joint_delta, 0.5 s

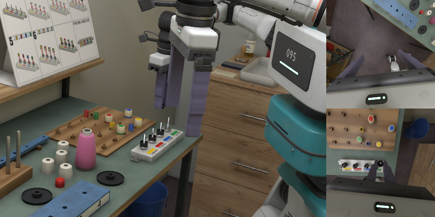R joints 110 84 -113 122 -90 87 -98, 353 -384 103, 1 -1 -100, -71 -71 0, 22. L joints 135 39 -120 76 -58 100 -150, 496 290 342, 0 0 -100, 0 -100 0, 128. Torso joints 342. Camera 775 1157 696, -25 -90 -36, -97 23 11

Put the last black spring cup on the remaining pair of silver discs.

R484493504566495487512478 L501500500501500500500500
